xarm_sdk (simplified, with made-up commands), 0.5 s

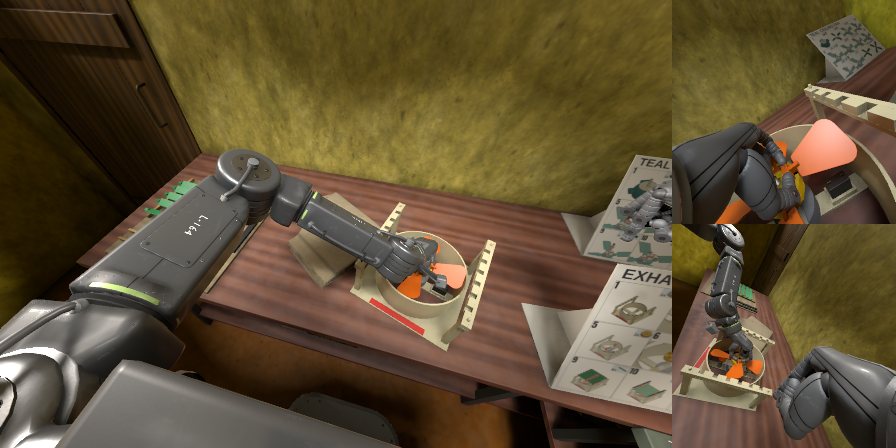R 439 -346 1144, -3 12 -99, 67 74 7, 0, tips 18 37 68, 14 40 105, 5 37 63, -9 34 55, -19 32 50. L 491 -135 895, 8 -34 -94, -93 31 -19, 5, tips 15 -26 90, 15 -49 91, 5 -38 53, -8 -35 48, -18 -35 43. Base. Head 14 49. Camera 129 17 1413, 64 16 -75, 24 -97 0
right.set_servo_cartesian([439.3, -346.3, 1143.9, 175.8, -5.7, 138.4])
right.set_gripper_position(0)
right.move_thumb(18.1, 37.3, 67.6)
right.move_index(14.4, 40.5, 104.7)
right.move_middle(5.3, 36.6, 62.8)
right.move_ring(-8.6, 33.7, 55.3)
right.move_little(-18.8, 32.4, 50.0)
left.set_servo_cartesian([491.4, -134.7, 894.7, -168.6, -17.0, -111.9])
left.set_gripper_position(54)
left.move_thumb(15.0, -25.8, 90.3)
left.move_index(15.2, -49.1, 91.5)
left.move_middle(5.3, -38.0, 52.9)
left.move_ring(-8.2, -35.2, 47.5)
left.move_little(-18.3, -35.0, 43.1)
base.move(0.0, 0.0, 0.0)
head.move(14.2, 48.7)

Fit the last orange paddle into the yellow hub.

right.set_servo_cartesian([439.3, -346.2, 1143.9, 175.9, -5.7, 138.4])
right.move_thumb(18.2, 37.5, 68.5)
right.move_index(14.3, 40.5, 105.0)
right.move_middle(5.4, 36.7, 63.2)
right.move_ring(-8.5, 33.6, 56.0)
right.move_little(-19.1, 32.5, 50.6)
left.set_servo_cartesian([490.3, -135.7, 890.6, -174.7, -10.8, -110.9])
left.set_gripper_position(0)
left.move_thumb(15.7, -33.5, 86.9)
left.move_index(16.4, -42.1, 87.9)
left.move_middle(5.3, -38.0, 52.8)
left.move_ring(-8.3, -34.5, 47.3)
left.move_little(-18.1, -35.0, 43.0)
